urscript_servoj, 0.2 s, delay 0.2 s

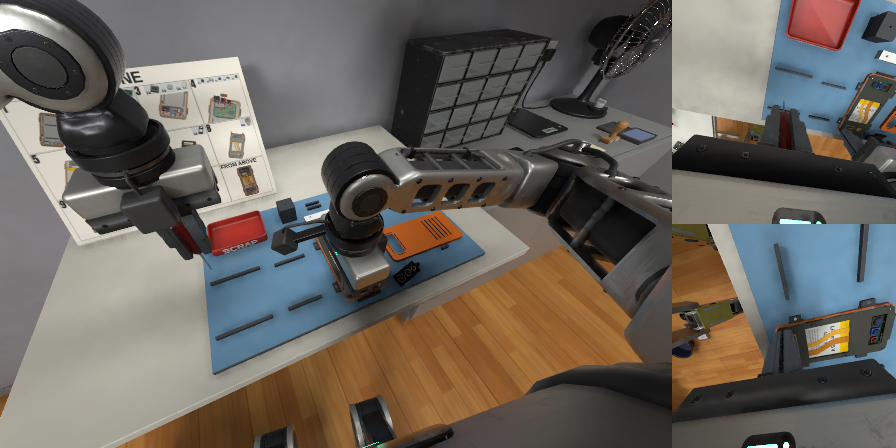R joints 70 34 -77 130 78 -101 -6, 299 -91 48, 0 0 -100, 99 15 0, 3. L joints 109 38 -95 120 106 -88 -90, 348 107 155, 0 0 -100, 16 -99 0, 12. Torso joints 383. Base. Head -15 47. Camera 116 -20 405, 65 -17 -74, -26 -97 0
servoj([1.2250, 0.6012, -1.3493, 2.2714, 1.3616, -1.7691, -0.1071]) # right
rq_move(249) # right
servoj([1.9016, 0.6592, -1.6562, 2.0912, 1.8534, -1.5435, -1.5644]) # left
rq_move(227) # left
set_torso([0.383])
set_base([0.000, 0.000, 0.0000])
set_head([-0.2595, 0.8283])

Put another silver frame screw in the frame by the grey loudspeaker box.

servoj([1.2140, 0.6007, -1.3577, 2.2833, 1.3525, -1.7660, -0.0948]) # right
rq_move(254) # right
rq_move(255) # left
set_base([0.000, 0.000, -0.0002])
set_head([-0.2617, 0.8278])
